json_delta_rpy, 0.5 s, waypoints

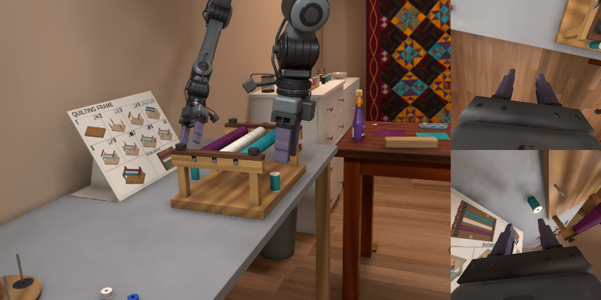R 279 -91 911, 22 64 -73, -72 61 32, 50. L 91 497 1012, 12 -7 -99, -51 -86 0, 44. Base. Camera 293 1357 1262, -9 -96 -26, -99 11 -6

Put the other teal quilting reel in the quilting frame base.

{"right": {"position": {"x": -6.2, "y": 83.9, "z": -38.9}, "rotation": {"roll": -19.5, "pitch": -7.7, "yaw": 11.9}}, "left": {"position": {"x": -0.3, "y": 0.5, "z": -0.1}}, "base": {"forward": 0.0, "left": 0.1, "turn_left": 0.0}}
